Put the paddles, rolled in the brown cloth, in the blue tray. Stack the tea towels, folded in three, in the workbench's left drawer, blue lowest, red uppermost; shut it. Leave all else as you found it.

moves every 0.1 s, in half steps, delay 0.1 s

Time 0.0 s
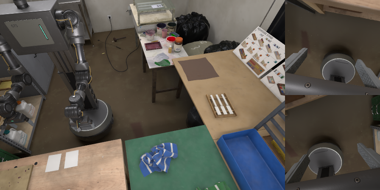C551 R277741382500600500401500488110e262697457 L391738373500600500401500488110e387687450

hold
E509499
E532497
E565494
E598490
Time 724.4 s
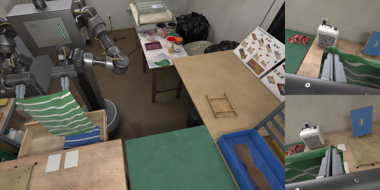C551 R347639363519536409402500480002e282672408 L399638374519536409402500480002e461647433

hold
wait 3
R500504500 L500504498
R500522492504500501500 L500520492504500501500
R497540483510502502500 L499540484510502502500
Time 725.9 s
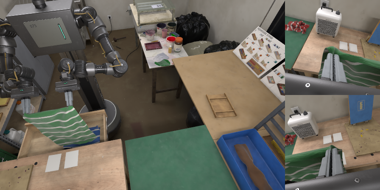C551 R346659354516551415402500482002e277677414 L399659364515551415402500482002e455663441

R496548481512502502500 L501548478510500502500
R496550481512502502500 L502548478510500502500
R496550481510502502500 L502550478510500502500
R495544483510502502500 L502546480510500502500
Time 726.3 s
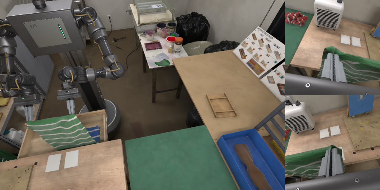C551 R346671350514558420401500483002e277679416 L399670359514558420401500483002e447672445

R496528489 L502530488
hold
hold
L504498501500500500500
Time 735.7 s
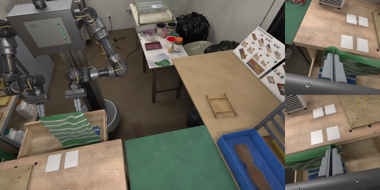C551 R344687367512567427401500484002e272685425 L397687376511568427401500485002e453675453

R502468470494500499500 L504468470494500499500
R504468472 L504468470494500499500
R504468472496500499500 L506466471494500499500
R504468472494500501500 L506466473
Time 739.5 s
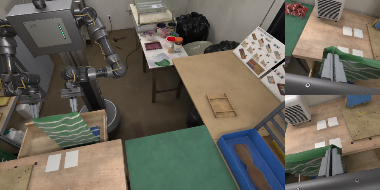C551 R345678360512562423401500484002e275682421 L398677369512562423401500484002e452672448

R494514538 L494514538
R494514538 L494514538502500500500
R493512535502500500500 L495514536502500500500
R493512535 L495512534
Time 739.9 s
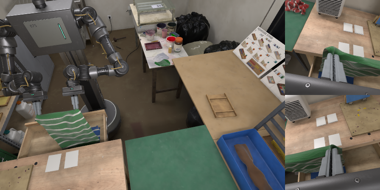C551 R343681368513563423401500484002e271684424 L396681377512563423401500484002e458669449

R495512536504500501500 L495512534504500501500
R495512534 L497510536
R495512536504502503500 L496512538504500499500
R495512536 L497512534e510492500
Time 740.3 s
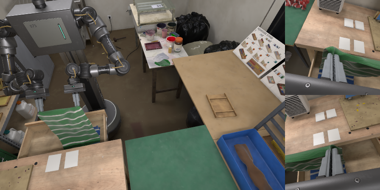C551 R342683375513564425401501484002e270686427 L395683383512564424401500485002e460668449

R495518532504500501500 L495518532504500501500e507498504
R494524527506500501500 L496522528506500501500e504506509
R494528527508502502500 L496528528508500502500e500510512
R494526527506500501500 L497528526508500502500
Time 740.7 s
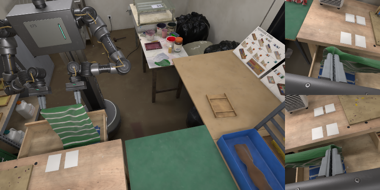C551 R341687382512567427401500484002e269687430 L394687390511567426401500485002e461667450

R494526527506500501500 L496528528506500501500
R494528527508500502500 L496526528506500499500
R495528525508500502500 L496526528508500500500
R495528525506500501500 L496528528508500502500
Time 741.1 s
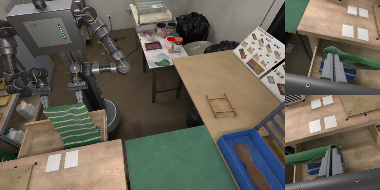C551 R340694389511571431401500484002e267690435 L393694397511571430401500485002e461670454

R496526528506500501500 L496528528506500501500
R496526528506500501500 L497526526506500501500
R496528528506500501500 L497526526506500501500
R494528527508502502500 L496528528506500499500
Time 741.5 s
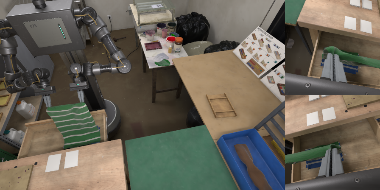C551 R339699394511574433401500484002e265691437 L393699402510574433401500485002e462671456

R494528527508502502500 L496528530508500500500
R494528529508500502500 L496530530508498502500
R494528529506500501500 L496528528506498501500
R494530529506500501500 L496528528506500499500
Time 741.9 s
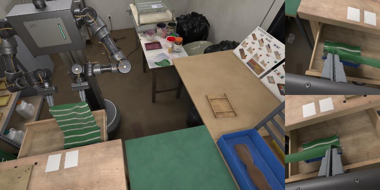C551 R338705400510577437401500485002e263692441 L392705408509577437401500485002e461674459

R494530529508500502500 L496530530508500502500
R496530528508500502500 L496530530508500502500e501506513
R496530530508500502500 L496530530508500502500e502506509
R495528525508500502500 L497528524506500501500e500508512
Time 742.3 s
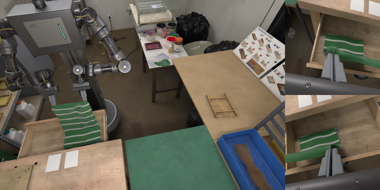C551 R337712407509581442401500485002e261693445 L390712415509581442401500485002e462675462

R500518498 L502518498504500499500e497510514
R504506470 L506506473
R505500456 L507500458
R507500457 L507502457
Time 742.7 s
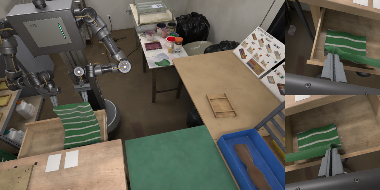C551 R338716405509583444401500485002e261693445 L391715414509583444401500485002e460678465

R507502458 L507502457500500500500
R506504460500500500500 L506504460
R504506460502500500500 L506506460502500500500
R505506458 L506506460
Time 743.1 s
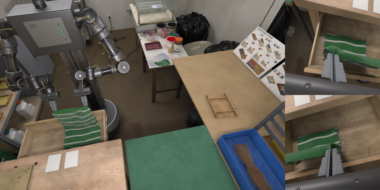C551 R339717396509583445401500485002e264693444 L392717405509583445401500485002e454684469

R504506460 L506506460
R506506460502500500500 L507506458500500500500
R507508458 L507508457
R507512458502500500500 L508512459502500500500
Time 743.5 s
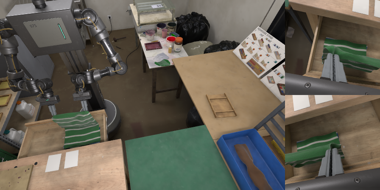C551 R340718389509584446401500485002e266694444 L393718397508584446401500485002e448688472

R505512458502500500500 L508512459502500500500
R505512458504500501500 L507514458502498500500
R507512457 L507514457502498498500
R506512460502500502500 L508512461502500498500
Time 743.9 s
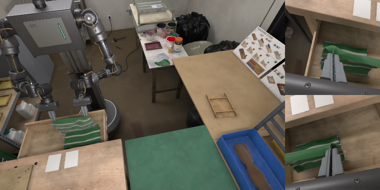C551 R341721380508585448401500485002e271694443 L395721388507585448401499485002e437693475

R503506474 L505506476502500500500
R500502492500500500500
L502498500
hold
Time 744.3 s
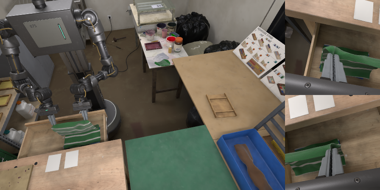C551 R342723374508586449401500485002e274693441 L395723383507586450401500485002e430695474

hold
hold
hold
L500500500
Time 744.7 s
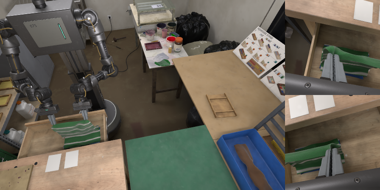C551 R342723375508586449401500485002e274693441 L396723383508586449401500485002e430695474

hold
hold
hold
hold
